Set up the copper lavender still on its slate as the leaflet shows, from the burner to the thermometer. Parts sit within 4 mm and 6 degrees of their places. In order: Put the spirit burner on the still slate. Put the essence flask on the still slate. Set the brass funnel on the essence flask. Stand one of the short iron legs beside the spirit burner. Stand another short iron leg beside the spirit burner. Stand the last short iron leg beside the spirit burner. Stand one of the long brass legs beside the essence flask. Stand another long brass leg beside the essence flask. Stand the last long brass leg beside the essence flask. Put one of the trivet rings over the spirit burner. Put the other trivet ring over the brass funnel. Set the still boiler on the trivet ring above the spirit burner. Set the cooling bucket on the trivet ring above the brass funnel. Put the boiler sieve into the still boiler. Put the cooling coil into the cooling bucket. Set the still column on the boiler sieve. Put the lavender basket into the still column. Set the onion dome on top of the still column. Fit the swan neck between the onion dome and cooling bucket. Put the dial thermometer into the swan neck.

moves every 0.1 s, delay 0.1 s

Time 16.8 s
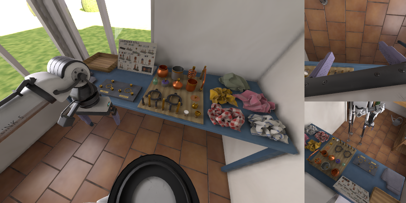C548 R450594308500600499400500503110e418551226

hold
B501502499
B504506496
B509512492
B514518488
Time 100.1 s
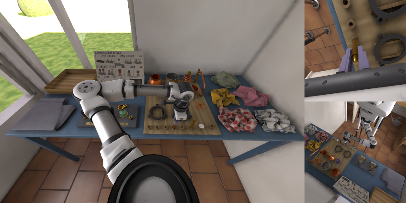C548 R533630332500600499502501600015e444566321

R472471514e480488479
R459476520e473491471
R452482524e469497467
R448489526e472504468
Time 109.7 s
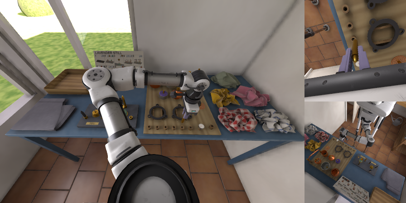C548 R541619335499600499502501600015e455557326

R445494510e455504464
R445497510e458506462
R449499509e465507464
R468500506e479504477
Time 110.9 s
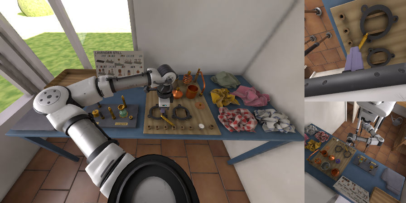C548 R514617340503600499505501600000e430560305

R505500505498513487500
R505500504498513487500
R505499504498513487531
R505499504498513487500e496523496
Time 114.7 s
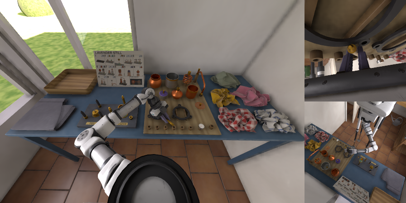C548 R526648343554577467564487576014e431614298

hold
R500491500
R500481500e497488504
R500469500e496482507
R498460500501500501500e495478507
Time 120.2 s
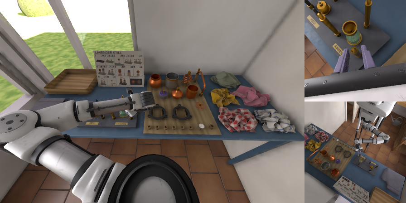C548 R463625349449578535557500583030e417561283

R530478499496491490506e514475519
R533490499496489488500e513489522
R532499499495488486500e509506522
R531503499495487485500e508507519
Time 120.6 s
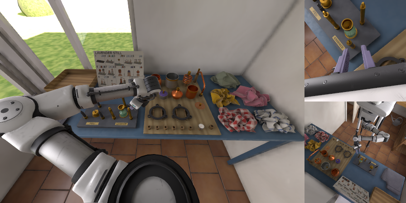C548 R474615349456586526547497588030e422554289

R531502499495487485500e509496515
R532502499495488485500e509495513
R531501499495488485500
R532501499495488485500
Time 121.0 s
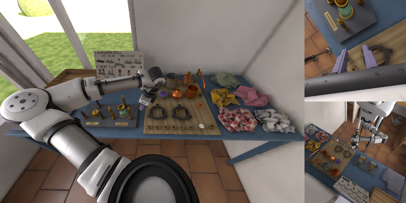C548 R487615348471595513529496596036e425554296

R532501499496487486500
R534502499496487486500
R532512500496489487500e504518513
R528528500496492490500e504521513
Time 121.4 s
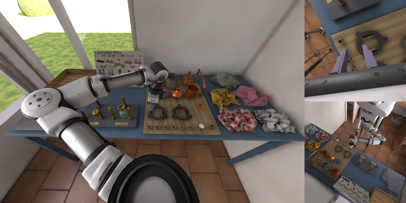C548 R500616348489599504510498599036e427560302

R520540500498495493500e504525511
R510544500e501532507
R503538500e499528503
R500528500e499520501
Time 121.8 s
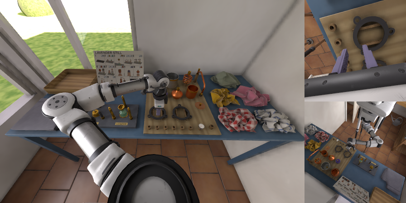C548 R509630348499600499502501600036e429570306

R500516500
R500507500
hold
hold
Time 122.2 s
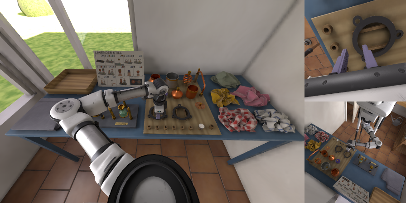C548 R509638348500600500502500600036e429575307

R499506500
R499514500
R499521500499500500500
R500523501
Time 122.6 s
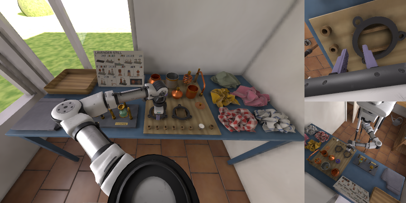C548 R508642348500600500502500600036e429577306

R500520501
R500515500
R500508500
hold
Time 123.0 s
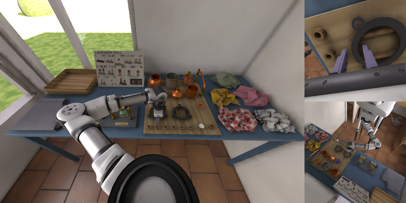C548 R508649348500600499502501600036e429582307

R500500500
R500499500500500500464
hold
R500500500
hold
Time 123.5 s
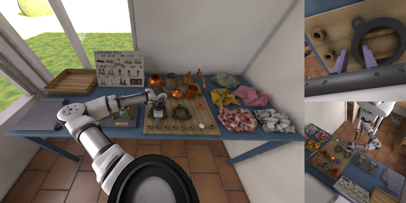C548 R509649348500600499502501600036e429582307

hold
hold
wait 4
R500491500
R499480500e500487500
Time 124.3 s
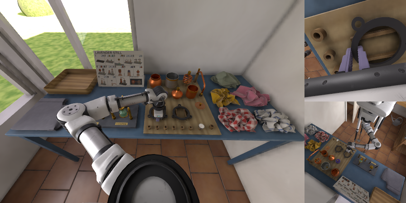C548 R508649348500600499502501600014e429582307

R496465500
R492455500
R483450500e489476484
R473451499e486476477
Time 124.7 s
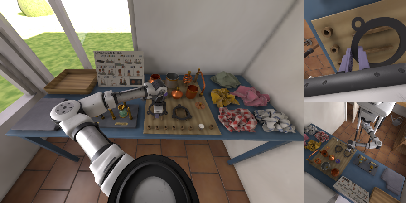C548 R507637348500600499502501600014e428576305

R462457499e482480469
R456463499e481485465
R450471499e481489461
R446477498e483494461
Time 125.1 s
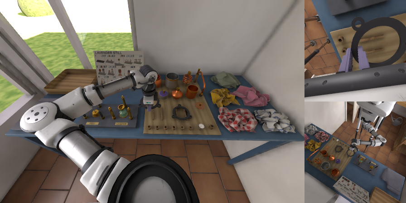C548 R493619347500600499502501600014e421568294

R444482498e484500461
R443486499e487500463
R442490498e489501464
R442492498e491502467
